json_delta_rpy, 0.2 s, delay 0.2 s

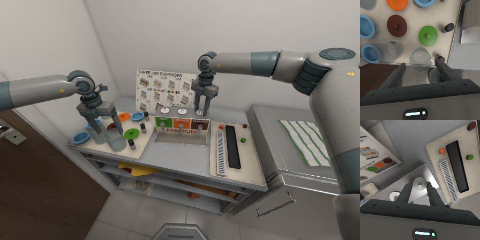R 672 -93 165, 0 0 -100, -69 -73 0, 46. L 537 372 132, 0 0 -100, 4 -100 0, 100. Base. Head 2 42. Camera 139 5 582, 74 3 -67, 4 -100 0

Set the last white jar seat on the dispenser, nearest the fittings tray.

{"right": {"position": {"x": 0.1, "y": -0.1, "z": -0.8}, "grip": 0.47}}
